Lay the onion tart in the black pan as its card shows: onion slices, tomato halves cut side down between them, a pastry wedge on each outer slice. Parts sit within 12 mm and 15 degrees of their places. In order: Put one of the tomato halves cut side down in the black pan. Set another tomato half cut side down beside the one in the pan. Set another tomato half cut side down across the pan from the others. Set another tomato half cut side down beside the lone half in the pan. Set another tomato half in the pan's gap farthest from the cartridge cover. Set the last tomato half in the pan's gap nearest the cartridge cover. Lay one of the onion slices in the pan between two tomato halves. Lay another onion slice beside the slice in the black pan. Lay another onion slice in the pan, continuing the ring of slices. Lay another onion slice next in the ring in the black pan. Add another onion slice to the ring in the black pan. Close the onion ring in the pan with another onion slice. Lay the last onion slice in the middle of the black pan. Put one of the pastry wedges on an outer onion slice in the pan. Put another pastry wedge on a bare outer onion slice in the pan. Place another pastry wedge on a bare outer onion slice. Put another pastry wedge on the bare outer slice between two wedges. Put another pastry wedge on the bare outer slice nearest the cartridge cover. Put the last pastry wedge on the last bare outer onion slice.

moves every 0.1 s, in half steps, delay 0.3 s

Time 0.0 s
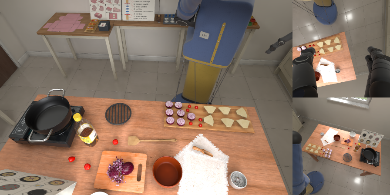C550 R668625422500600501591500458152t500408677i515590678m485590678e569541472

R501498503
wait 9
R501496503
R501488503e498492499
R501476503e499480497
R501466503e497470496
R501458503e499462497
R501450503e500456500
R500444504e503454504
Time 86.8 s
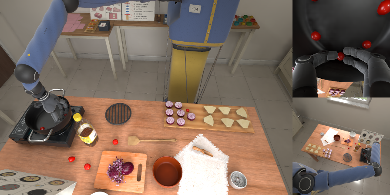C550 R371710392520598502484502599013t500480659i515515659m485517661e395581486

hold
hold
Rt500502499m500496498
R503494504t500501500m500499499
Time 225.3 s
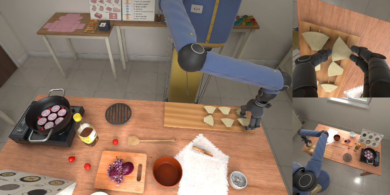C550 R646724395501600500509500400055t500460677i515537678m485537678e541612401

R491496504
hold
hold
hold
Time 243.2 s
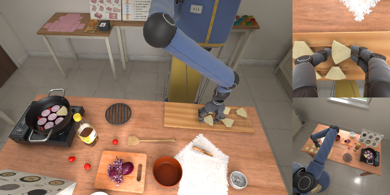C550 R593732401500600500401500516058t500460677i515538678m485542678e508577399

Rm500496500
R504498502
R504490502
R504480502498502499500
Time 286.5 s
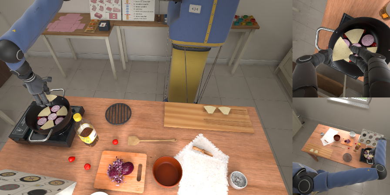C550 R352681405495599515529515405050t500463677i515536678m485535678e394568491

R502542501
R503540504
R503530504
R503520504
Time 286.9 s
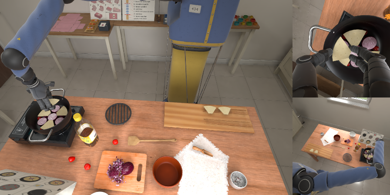C550 R353692403495599515534516407050t500463677i515536678m485535678e395571488

R504510502
R505504503
R504500502
hold
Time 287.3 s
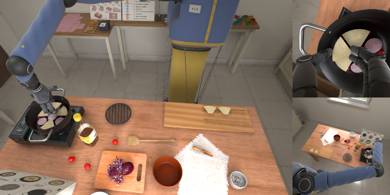C550 R352699404495599515534516407050t500463677i515536678m485535678e395574487

hold
hold
hold
hold
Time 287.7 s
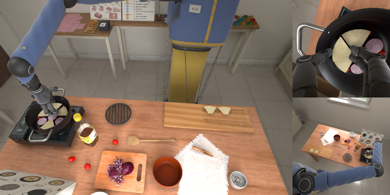C550 R352700404495599515534516407050t500463677i515536678m485535678e395574487

R503494504
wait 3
Rt500502499i500499500m500498500
Rt500501500i500499500m500499500
Rt500498500i500502500m500502500
Rt500497500i500503500m500503500
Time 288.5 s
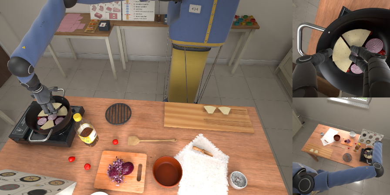C550 R352699404495599515534516407050t500463677i515536678m485535678e395574487

Rt500496500i500504500m500504500
Rt500494500i500505500m500506500
Rt500496500
hold
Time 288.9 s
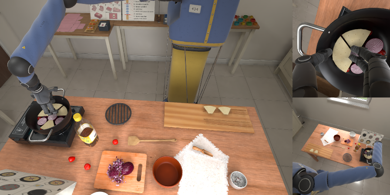C550 R352699404495599515534516407056t500460677i515539678m485538678e395574487

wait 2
Ri500501500
hold
R503492504
R503484504
R505468503
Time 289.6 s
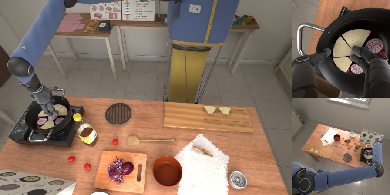C550 R352699404495599515534516407064t500456677i515543678m485543678e395574487

R505448503
R523438504499490497500e502472505
R559440505500476496500
R587446507503464495500
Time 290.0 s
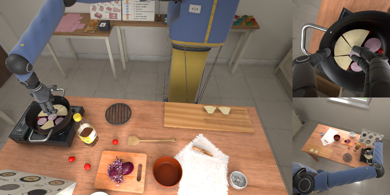C550 R352693404494599514534515407064t500456677i515543678m485543678e395572489

R603460509503458495500
R608472507502454492500
R608480507503452490500e499490511
R607484509503448490500e501488503
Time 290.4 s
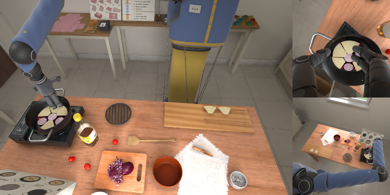C550 R369683405494599513556514418064t500456677i515543678m485543678e393566497

R610484508503444490500e502490501
R612488507503440490500e503492495
R612496509503438490500e504496489
R611502506501436489500e504494489
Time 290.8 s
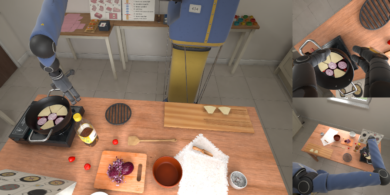C550 R391679407494599512583511446064t500456677i515543678m485543678e392563501

R611506506502432488500
R610508508504430489500
R610510508503428490500
R611512506501426489500e510496469
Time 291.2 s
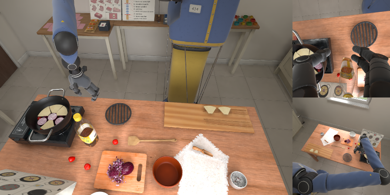C550 R415679408495599511599506491064t500456677i515543678m485543678e393561499

R612514507501424489500e512494466
R610514508501424489500e517490461
R608516507501422489500
R608516507501420489500
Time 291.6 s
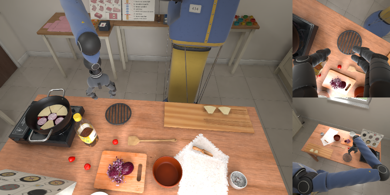C550 R438683410495599510589500546064t500456677i515543678m485543678e396559492

R608516507500420491500e521496450
R608518507500420491500e527494442
R610518508500418491500e532496438
R608520507500418491500e535500437
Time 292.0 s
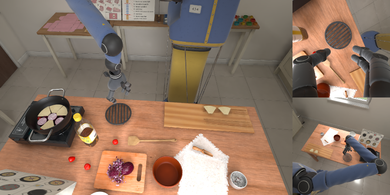C550 R461687412496600508548494588064t500456677i515543678m485543678e401557480

R610520508500416491500e539502433
R608520507500418491500e546504429
R608518507499418493500
R607520509499420493500
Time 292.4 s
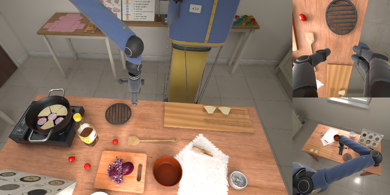C550 R484691414497600507487492599064t500456677i515543678m485543678e410555464

R608520507499420493500e558508427
R607522509501420494500e568506423
R605520508500420496500
R607520509498422495500
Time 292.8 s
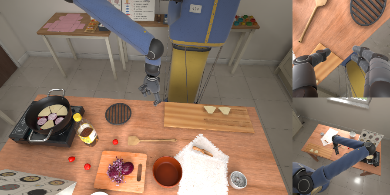C550 R507696415498600505431494573064t500456677i515543678m485543678e424555447

R607522509498424495500e574516431
R605522508498424495500e582514434
R607522509500426496500e586518435
R605522508499430497500e586520440
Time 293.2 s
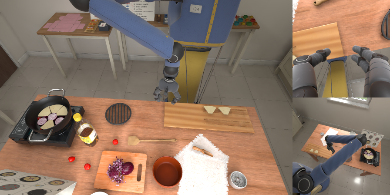C550 R529702417498600504402497521064t500456677i515543678m485543678e442557429

R605522508497430496500e593520444
R605524508499432497500e595520447
R607524509499434497500e602520451
R607524509499438497500
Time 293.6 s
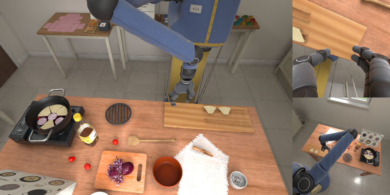C550 R552707418499600503406499467064t500456677i515543678m485543678e464560415

R604522507497440496500
R605524508496442498500
R605524508498446499500
R597522510498450499500e598516479
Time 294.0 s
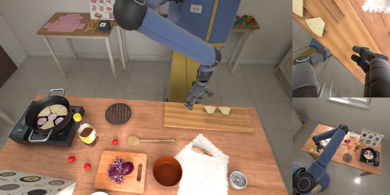C550 R575713420499600502432501426064t500456677i515543678m485543678e488564405

R581518506498454499500
R562512504498458499500
R541508504498460499500
R523504504499470497500
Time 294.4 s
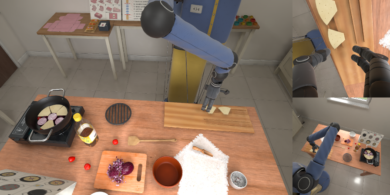C550 R595718421499600500465500406064t500456677i515543678m485543678e511568400

hold
R504498502
R502498501500500500500
hold
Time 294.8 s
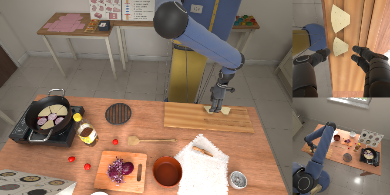C550 R601720422500600500486500401064t500456677i515543678m485543678e517568399

hold
hold
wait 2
R502500501
hold
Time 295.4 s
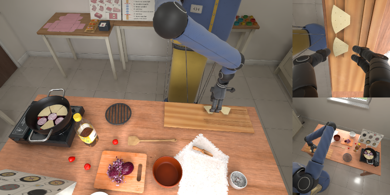C550 R601720422500600500486500401064t500456677i515543678m485543678e517568399

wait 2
R500514504t500496500i500504500m500504500
R499530506
R500538504499500502500m500503500
R501536503
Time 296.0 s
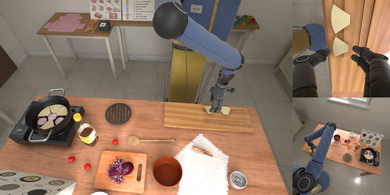C550 R601720422500600500486500401065t500456677i515543678m485543678e517569399

R502532501
R503526504
R503518504
R501510503
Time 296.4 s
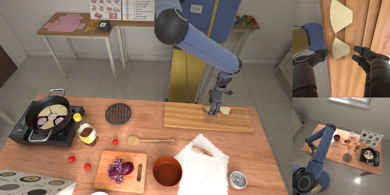C550 R601728422500600500486500401071t500452677i515546678m485546678e519576398

R502504501
hold
hold
Rt500508500i500492500m500492500
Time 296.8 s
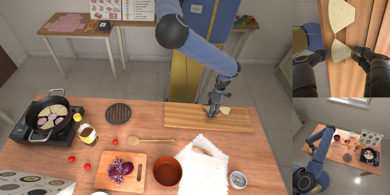C550 R601732422500600499486499401071t500452677i515546678m485546678e519578398

R502500501t500512500i500488500m500488500
Rt500501500
Rt500501499i500501500m500501500
Rt500504499i500502500m500502500
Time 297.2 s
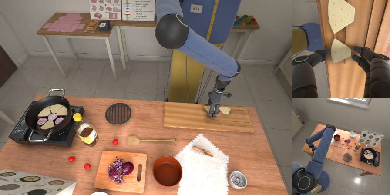C550 R601732423500600499486499401065t500454677i515541678m485541678e520578398

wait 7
R503498499
hold
hold
hold
hold
hold
hold
R503490499
R503478499500502500500
R502458501500510500500t500506500i500498500m500498500
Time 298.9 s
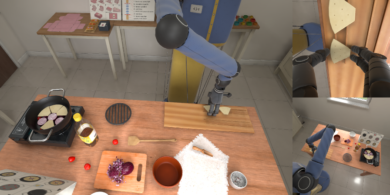C550 R601732423500600500486500401062t500454677i515538678m485539678e519578398

R494442503500518500500t500504500e481458505
R461442504499524502500t500504500i500497500m500497500e452454508
R425450504499528502500t500505500i500496500m500495500e417460514
R416464504500526500500t500505500i500496500e411470517
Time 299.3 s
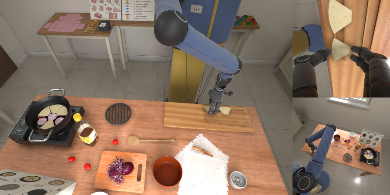C550 R600724422500600499479499402056t500460676i515538678m485538678e517572399

R449482502500516500500t500501500i500500501m500499500e446486511
Rt500503500i500497500m500498500
Rt500502500m500498500
Rt500503500
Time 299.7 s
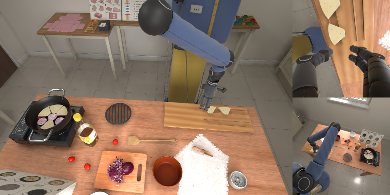C550 R585716422500600499463499407047t500465676i515534678m485534678e502565402

Rt500501500i500499500
hold
Rt500499500
R508496502500498500500t500491500i500509500m500508500
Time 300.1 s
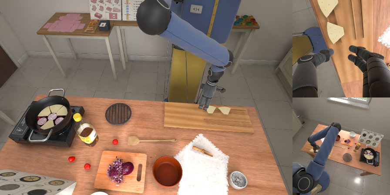C550 R586716422499600499462499407043t500467676i515532678m485532678e503565401

R522494501500494500500t500485500i500514500m500514500
R533496502500488500500
R536500501500486500500i500507500
R533504502500484500500
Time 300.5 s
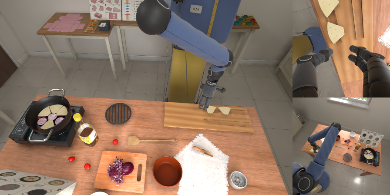C550 R587716423499600499464499407058t500459677i515539678m485539678e504565401

R530506503500482500500
R529508502501482498500
R529510502501484498500
R529512502500486500500
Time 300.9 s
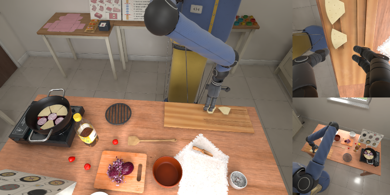C550 R594717423499600499476499403071t500452676i515546678m485546678e511566400

R529512502500486500500
R522508501500490500500
R511504501
R504500502
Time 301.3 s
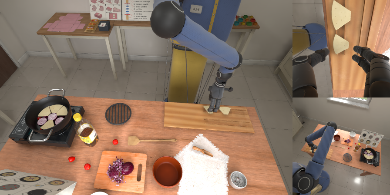C550 R600720423500600500488500401071t500452676i515546678m485546678e517568399

hold
hold
hold
hold
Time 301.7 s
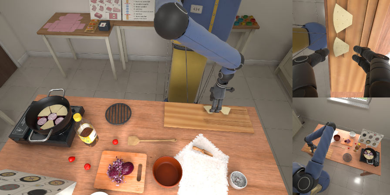C550 R601720423500600500489500401071t500452676i515546678m485546678e518569399

hold
R502510501t500501500i500499500
R500520500t500504500i500497500m500497500
R500524500t500501500i500499500m500500501
R500524500t500503500i500497500m500497500
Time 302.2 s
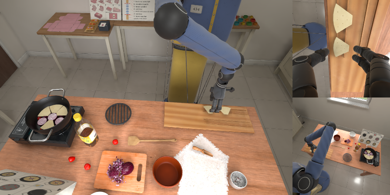C550 R601721423500600500489500401071t500452676i515546678m485546678e518569399

R500524500t500499500i500501500m500499500
R502524501500500500500i500501500
R502520501t500499500i500501500m500501500
R502514501
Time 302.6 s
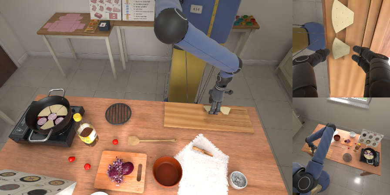C550 R601727422500600500489500401066t500455676i515544678m485544678e518574399

R503506499
R502504496
R500502496
R502500496
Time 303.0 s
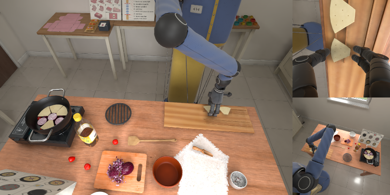C550 R601731422500600500489500401068t500454676i515544678m485545678e519577398

R503502499
R502506501
hold
hold
